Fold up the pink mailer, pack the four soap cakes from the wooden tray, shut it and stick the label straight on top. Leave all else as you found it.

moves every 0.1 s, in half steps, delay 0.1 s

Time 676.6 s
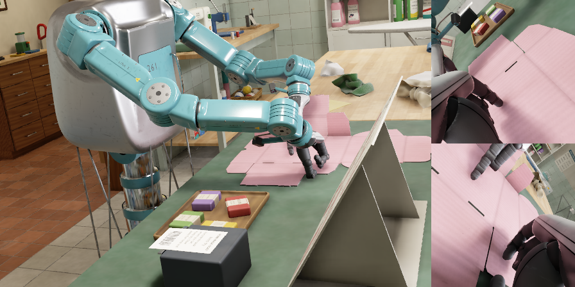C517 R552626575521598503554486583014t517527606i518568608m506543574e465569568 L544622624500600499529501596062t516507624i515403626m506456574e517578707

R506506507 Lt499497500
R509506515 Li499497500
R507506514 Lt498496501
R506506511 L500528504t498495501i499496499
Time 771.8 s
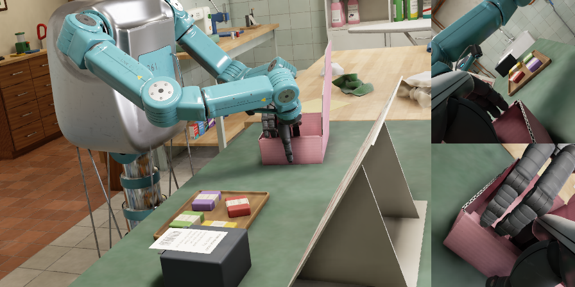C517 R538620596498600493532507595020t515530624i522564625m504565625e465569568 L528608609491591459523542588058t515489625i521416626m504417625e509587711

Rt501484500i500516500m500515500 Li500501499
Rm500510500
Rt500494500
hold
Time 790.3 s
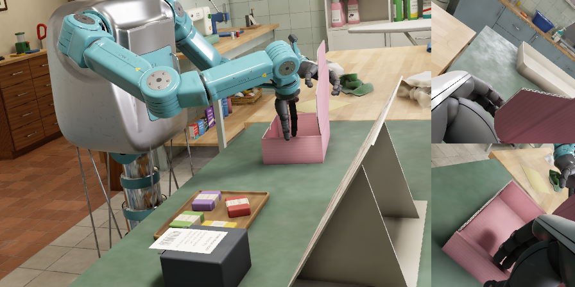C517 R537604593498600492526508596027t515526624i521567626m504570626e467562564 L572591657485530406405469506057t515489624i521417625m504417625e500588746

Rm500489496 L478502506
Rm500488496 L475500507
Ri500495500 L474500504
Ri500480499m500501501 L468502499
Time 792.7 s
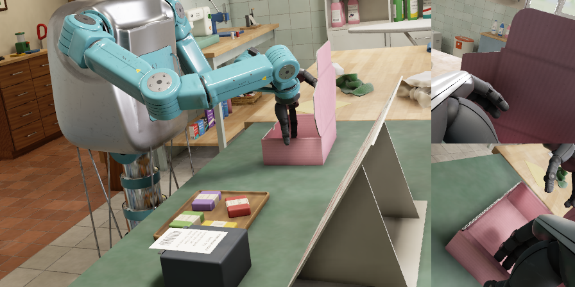C517 R537607593497599490526511596026t515526624i521568625m504568625e466563564 L554590637515552416401501483057t515489624i521418625m504417625e488599726

L466504553518538493500e537450610
L473508547530540480500
L475508544531538479500
L484504528519524486500
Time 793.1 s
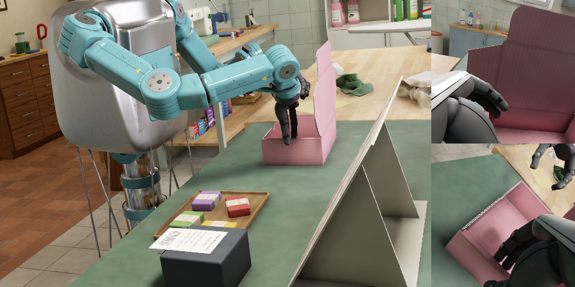C517 R537607593497599490526511596026t515526624i521567625m504568626e466563564 L546592648495562422401506511057t515489624i521418625m504417625e492591749

L493502510508510497500
hold
hold
hold
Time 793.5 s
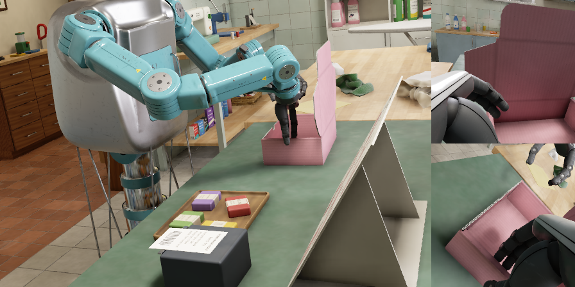C517 R537607593497599490526511596026t515526624i521567625m504568626e466563564 L544592651492567426402508519057t515489624i521418625m504417625e496585755

hold
L500500500
L497498501
hold
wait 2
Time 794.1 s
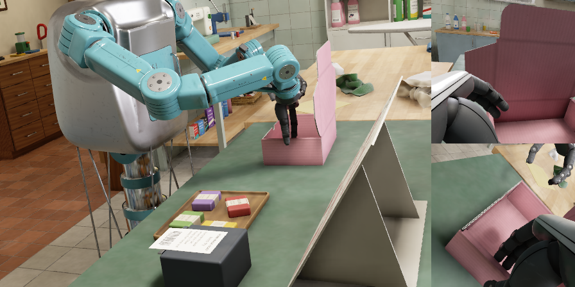C517 R537607593497599490526511596026t515526624i521567625m504568626e466563564 L544592651492567426402508519057t515489624i521418625m504417625e496585755

R500460500t500495500i500505500m500505500 L536502518504518502500
R501428507502504501500t500490500i500510500m500510500 L573502538507534503500
R508442536505522498500t500485500i500515500m500514500 L598496551509538504500
R512484568508540497500m500511500 L601496553509536504500
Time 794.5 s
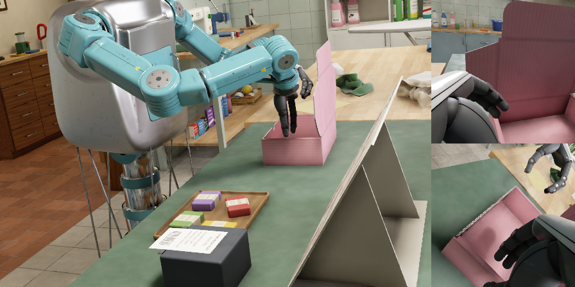C517 R537599593497599490527510596035t515522624i521572625m504572626e467560563 L550593654482569430405506531057t515489624i521418625m504417625e503577760

R514512583511548494500t500493500e487534510 L600494552509536504500
R514526583511548494500 L593494547507532505500
R512542564509538495500 L573494527494512515500
R508554543506524496500 L554498506482486527500
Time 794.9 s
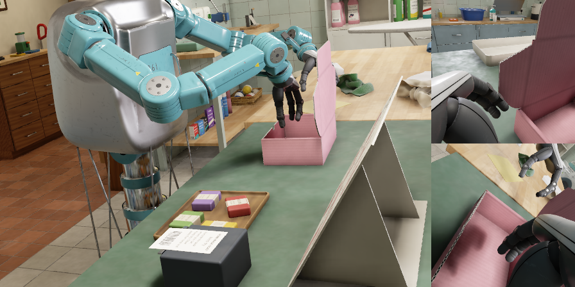C517 R540599609498600497556503583057t515511624i521583625m504583626e465566565 L570592666463572441416500554057t515489624i521418625m504417625e515566756

R502560520503512497500 L538502493477466534500
R499560506 L530502487476458535500
R499558502 L522504484475456537500
R500558500500500500500 L519504480476458535500
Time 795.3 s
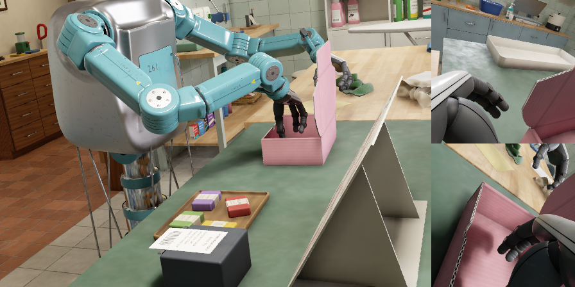C517 R541611615500600500565500576057t515511625i521583625m504583626e462573568 L579591665461552424409488539057t515489624i521418625m504417625e516568752

R500548500 L508502471478462530500
R500538500 L496502459482470523500
R500530500 L482500451490482513500
R498528499 L475500452496494505500
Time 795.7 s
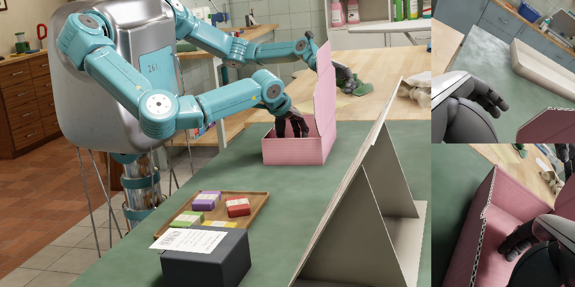C517 R541621615500600500565500576057t515511625i521583625m504583626e461576570 L582591658474532409406471517057t515489624i521418625m504417625e514572751

R496526498 L481500468
hold
Rt500502500m500502500
R495526496
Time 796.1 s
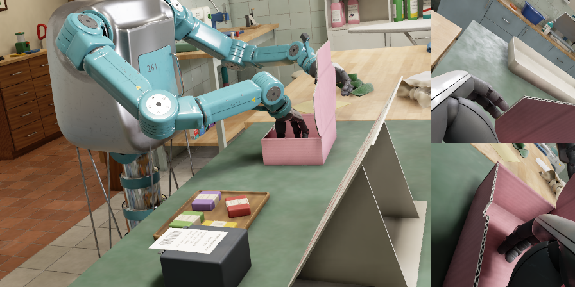C517 R541622615501600500566500576058t515509624i521583625m504581625e461576571 L578590651476529407406470515057t515489624i521418625m504417625e514573750

Rt500503500
Ri499500501m500503501
hold
Rt500503501 L505502498
Rt500504501 L507502499
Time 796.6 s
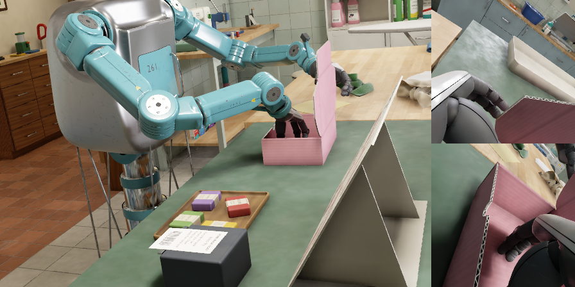C517 R541622615501600501565499576058t515509624i521583626m504583625e461577571 L578590651476529407406470515057t515489624i521418625m504417625e514573750

Rm499502501
L503502499
hold
Ri500499500m500499500
Rt501507500i500496500m500498500 L494502498
Rt501508499i500495499m500497499 L482502497499498502500
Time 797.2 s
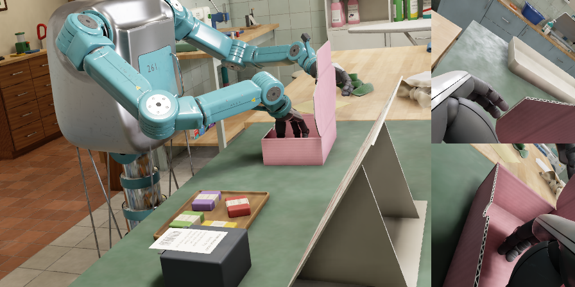C517 R541622615501600500565499576058t515510625i521583626m504583625e461577571 L578591651476529407406470515057t515489624i521418625m504417625e514573749

L472502499
Rm500498500 L472502503502498501500
Rt500508500i500496500 L477502508
Rt500506500i500497500m500501500 L476502509
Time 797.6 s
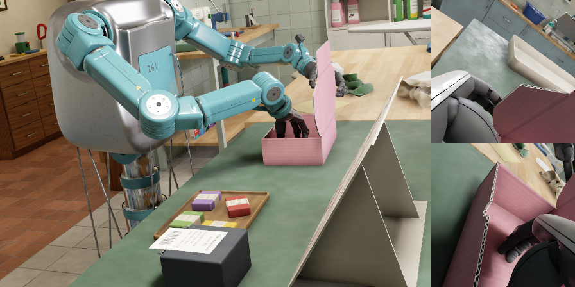C517 R541622615500600500565499576057t515509624i521583625m504580625e461577571 L573591651477529407406469513057t515489624i521418625m504416625e512574753

Rt500505500i500498500 L472502505
Rt500504500m500502500 L468502499m500503500
Ri500499500 L463502490
Rt500504501 L461502479m500506499
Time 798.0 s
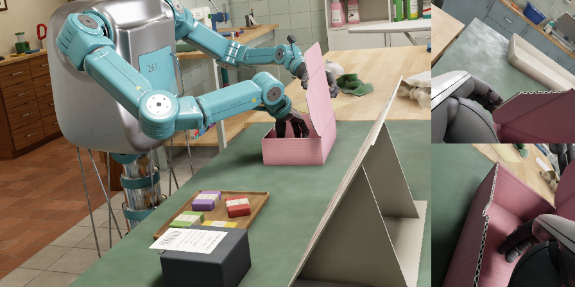C517 R541622615500600500565499576058t515509624i522583625m504581624e461577571 L567591653478530407406469513059t515489624i521418625m504413626e509574757

Rt500503501 L460500465502498494500m501507499
L464498452509494484500
Rt500503500m500501501 L471494442516488474500m501505500
Rt500504500 L481492433521482466500m500500501
